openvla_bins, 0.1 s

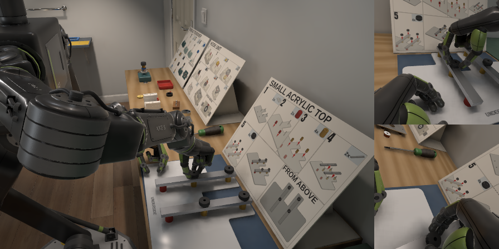R 17 133 781, 1 88 47, 61 -38 69, 19, tips 16 30 124, 24 63 125, 7 66 126, -10 42 57, -22 41 51. L -104 136 845, 15 95 -28, -98 10 -19, 20, tips 15 -29 124, 24 -64 125, 6 -65 125, -10 -40 67, -21 -39 60. Base. Camera 544, 0 -88 -47

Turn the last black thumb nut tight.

128 128 128 129 152 141 12 128 127 128 128 128 128 128 128 128 128 129 127 128 128 128 128 128 128 128 128 128 58 128 128 128 128 128 128 128 128 128 128 128 128 128 128 128 128 128 128
